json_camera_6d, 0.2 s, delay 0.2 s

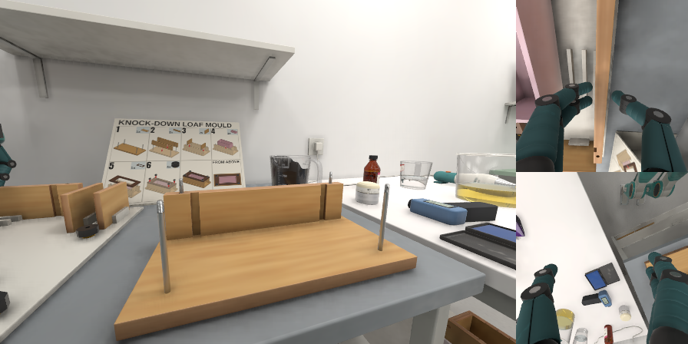R 392 -94 63, 1 99 15, -99 -1 12, 126, tips 0 -75 146, 12 74 147, -12 74 147. L -592 29 372, -1 99 14, -26 -14 96, 27, tips 0 23 145, 12 -22 147, -12 -22 147. Base. Head 7 9. Camera 173, 0 -99 -15
{"right": {"position": [0.392, -0.094, 0.063], "rotation": [-0.125, 0.153, -0.980, -0.992, -0.012, 0.125], "gripper": 0.126, "thumb": [0.000, -0.075, 0.146], "index": [0.012, 0.074, 0.147], "middle": [-0.012, 0.074, 0.147]}, "left": {"position": [-0.592, 0.029, 0.372], "rotation": [-0.965, 0.030, -0.259, -0.261, -0.140, 0.955], "gripper": 0.027, "thumb": [0.000, 0.023, 0.145], "index": [0.012, -0.022, 0.147], "middle": [-0.012, -0.022, 0.147]}, "base": [0.000, 0.000, 0.000], "head": [0.116, 0.150]}

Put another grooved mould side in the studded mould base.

{"right": {"position": [0.392, -0.094, 0.062], "rotation": [-0.125, 0.153, -0.980, -0.992, -0.012, 0.125], "gripper": 0.126, "thumb": [0.000, -0.075, 0.146], "index": [0.012, 0.074, 0.147], "middle": [-0.012, 0.074, 0.147]}, "left": {"position": [-0.592, 0.037, 0.373], "rotation": [-0.965, 0.030, -0.259, -0.261, -0.140, 0.955], "gripper": 0.022, "thumb": [0.000, 0.020, 0.146], "index": [0.012, -0.017, 0.147], "middle": [-0.012, -0.016, 0.147]}, "base": [0.000, 0.000, 0.000], "head": [0.114, 0.150]}
